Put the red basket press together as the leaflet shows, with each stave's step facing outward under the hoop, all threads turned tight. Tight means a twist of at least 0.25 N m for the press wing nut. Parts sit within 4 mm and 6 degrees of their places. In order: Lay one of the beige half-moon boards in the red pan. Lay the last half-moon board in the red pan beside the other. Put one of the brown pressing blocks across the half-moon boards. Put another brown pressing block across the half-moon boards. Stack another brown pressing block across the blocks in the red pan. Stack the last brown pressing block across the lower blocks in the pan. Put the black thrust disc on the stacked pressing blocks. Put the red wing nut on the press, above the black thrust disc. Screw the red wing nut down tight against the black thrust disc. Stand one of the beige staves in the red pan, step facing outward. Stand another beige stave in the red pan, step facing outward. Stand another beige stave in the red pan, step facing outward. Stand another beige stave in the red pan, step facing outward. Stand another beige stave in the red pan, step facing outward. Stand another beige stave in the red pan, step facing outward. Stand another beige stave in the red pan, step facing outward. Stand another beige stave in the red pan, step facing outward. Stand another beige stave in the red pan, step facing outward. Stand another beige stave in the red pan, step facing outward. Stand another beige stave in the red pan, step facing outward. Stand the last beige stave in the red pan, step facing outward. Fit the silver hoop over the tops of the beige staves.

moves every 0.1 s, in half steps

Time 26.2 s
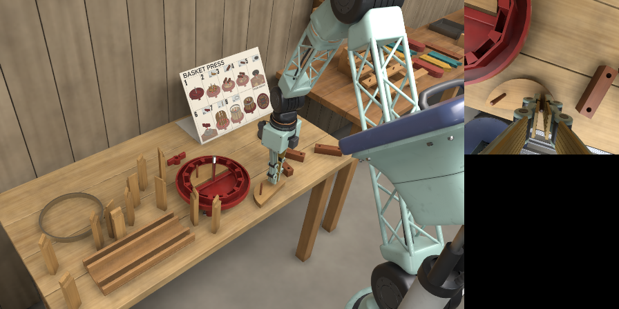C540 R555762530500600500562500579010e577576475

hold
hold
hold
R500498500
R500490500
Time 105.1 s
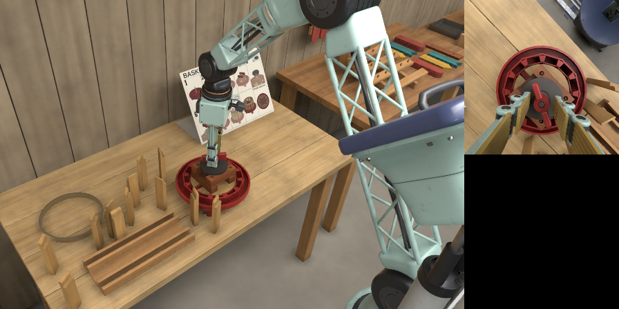C540 R500730519500600500482500402048e556568451

R498458499500498500500
R494430499500490500500
R486416496500478500484
R468418490500454500500
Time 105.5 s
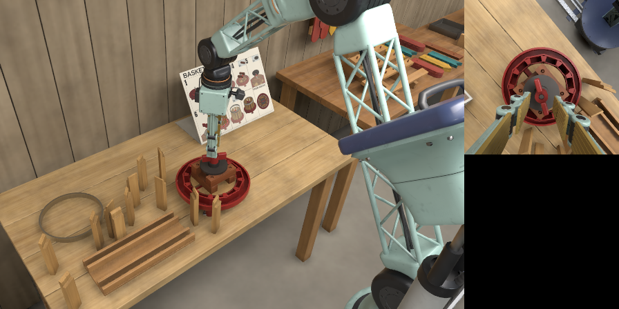C540 R498718519500600500489500401048e560564445

R453434486500430500500
R440448483498414499500
R434452482498408499500
R432456481500404500500
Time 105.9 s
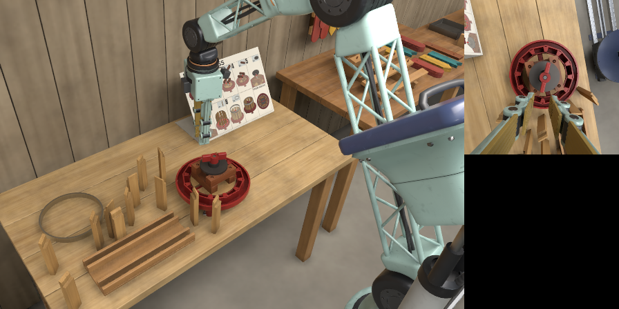C540 R487705515500600500544500410032e558562441

R433456479499404502500
R435454480499406502500
R436456483499406502500
R435454480499404502500
